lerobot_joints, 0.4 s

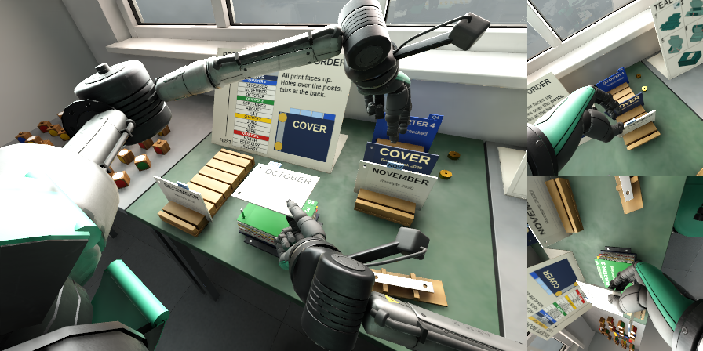R joints 70 10 -90 122 17 -75 -128, 371 209 889, 58 81 -5, 7 -11 -99, 0, tips 15 40 124, 24 53 125, 6 53 125, -10 42 56, -22 41 51. L joints 97 49 -78 107 63 -72 72, 583 114 955, -1 -26 -97, -99 -12 4, 15, tips 15 -32 124, 24 -62 125, 7 -62 125, -10 -40 66, -21 -39 59. Torso joints 191. Base. Head 38 36. Camera 152 54 1240, 52 50 -70, 60 -79 -12
{"right_j1.pos": 70.1, "right_j2.pos": 10.5, "right_j3.pos": -90.0, "right_j4.pos": 121.8, "right_j5.pos": 17.0, "right_j6.pos": -74.8, "right_j7.pos": -127.7, "right_grip.pos": 0, "right_thumb_x.pos": 15.2, "right_thumb_y.pos": 39.7, "right_thumb_z.pos": 123.8, "right_index_x.pos": 23.7, "right_index_y.pos": 53.5, "right_index_z.pos": 124.7, "right_middle_x.pos": 6.1, "right_middle_y.pos": 53.1, "right_middle_z.pos": 125.0, "right_ring_x.pos": -10.2, "right_ring_y.pos": 41.6, "right_ring_z.pos": 56.4, "right_little_x.pos": -21.7, "right_little_y.pos": 41.1, "right_little_z.pos": 51.0, "left_j1.pos": 96.6, "left_j2.pos": 49.1, "left_j3.pos": -78.1, "left_j4.pos": 106.6, "left_j5.pos": 63.2, "left_j6.pos": -72.3, "left_j7.pos": 71.5, "left_grip.pos": 16, "left_thumb_x.pos": 15.1, "left_thumb_y.pos": -31.7, "left_thumb_z.pos": 124.1, "left_index_x.pos": 24.3, "left_index_y.pos": -61.9, "left_index_z.pos": 125.0, "left_middle_x.pos": 6.6, "left_middle_y.pos": -61.9, "left_middle_z.pos": 124.8, "left_ring_x.pos": -9.5, "left_ring_y.pos": -40.5, "left_ring_z.pos": 66.2, "left_little_x.pos": -21.1, "left_little_y.pos": -38.7, "left_little_z.pos": 59.4, "t1.pos": 190.6, "forward.pos": 0.0, "left.pos": 0.0, "turn_left.pos": 0.0, "pan.pos": 38.0, "tilt.pos": 35.7}

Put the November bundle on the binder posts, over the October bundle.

{"right_j1.pos": 68.1, "right_j2.pos": 10.9, "right_j3.pos": -92.0, "right_j4.pos": 119.8, "right_j5.pos": 15.1, "right_j6.pos": -72.2, "right_j7.pos": -126.8, "right_grip.pos": 0, "right_thumb_x.pos": 18.0, "right_thumb_y.pos": 61.2, "right_thumb_z.pos": 114.5, "right_index_x.pos": 21.5, "right_index_y.pos": 44.3, "right_index_z.pos": 121.1, "right_middle_x.pos": 5.5, "right_middle_y.pos": 43.1, "right_middle_z.pos": 119.8, "right_ring_x.pos": -10.3, "right_ring_y.pos": 42.6, "right_ring_z.pos": 55.9, "right_little_x.pos": -21.4, "right_little_y.pos": 41.6, "right_little_z.pos": 51.0, "left_j1.pos": 91.4, "left_j2.pos": 45.9, "left_j3.pos": -82.4, "left_j4.pos": 106.7, "left_j5.pos": 51.7, "left_j6.pos": -68.4, "left_j7.pos": 78.8, "left_grip.pos": 16, "left_thumb_x.pos": 15.1, "left_thumb_y.pos": -31.2, "left_thumb_z.pos": 123.8, "left_index_x.pos": 24.3, "left_index_y.pos": -62.3, "left_index_z.pos": 124.9, "left_middle_x.pos": 6.6, "left_middle_y.pos": -62.5, "left_middle_z.pos": 125.0, "left_ring_x.pos": -9.6, "left_ring_y.pos": -40.6, "left_ring_z.pos": 65.9, "left_little_x.pos": -21.2, "left_little_y.pos": -39.0, "left_little_z.pos": 58.7, "t1.pos": 190.9, "forward.pos": 0.0, "left.pos": 0.0, "turn_left.pos": 0.0, "pan.pos": 38.0, "tilt.pos": 35.7}
